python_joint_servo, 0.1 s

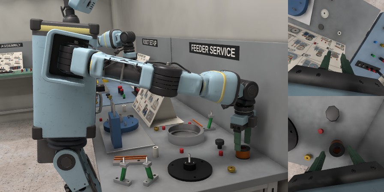R joints 82 37 -86 46 -95 78 -112, 576 -411 53, -1 0 -100, 85 52 -1, 70. L joints 107 78 -92 127 96 -94 58, 324 359 241, 0 0 -100, -16 99 0, 31. Torso joints 515. Base. Camera 13 -1227 494, 23 94 -24, 97 -25 -6
right.servo_j([1.433, 0.651, -1.503, 0.811, -1.660, 1.357, -1.954])
right.gripper.move(0.070)
left.servo_j([1.869, 1.368, -1.601, 2.225, 1.673, -1.646, 1.017])
left.gripper.move(0.031)
torso.move(0.515)
base.move(0.000, 0.000, 0.000)

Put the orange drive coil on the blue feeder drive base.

right.servo_j([1.402, 0.611, -1.503, 0.734, -1.660, 1.319, -1.990])
